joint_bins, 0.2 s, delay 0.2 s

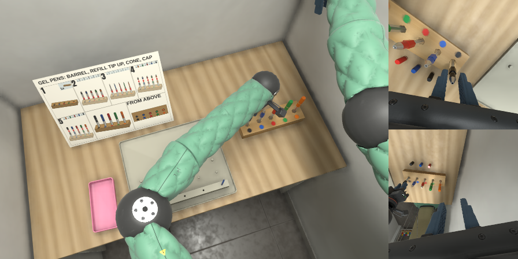R joints 109 -12 115 45 50 101 -46, 993 -385 413, -30 -8 -95, 28 -96 0, 30. L joints 90 10 -102 76 92 -78 -97, 853 -134 125, 0 0 -100, -28 96 0, 22. Torso joints 709. Base. Camera 534 220 1068, 34 -14 -93, -38 -92 0

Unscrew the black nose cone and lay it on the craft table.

128 128 126 127 129 130 128 69 129 128 129 129 129 126 59 0 123 128 128 128
